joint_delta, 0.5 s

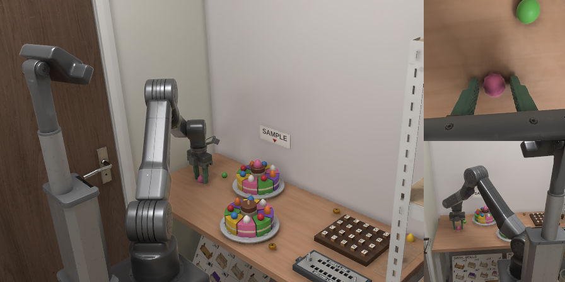R joints -43 58 66 0 56 43, 550 370 15, 0 0 -100, 0 -100 0, 45. Torso joints 493. Base. Camera -555 -1050 999, 58 70 -41, 75 -66 -7

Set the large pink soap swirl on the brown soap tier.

R500501500500500500460
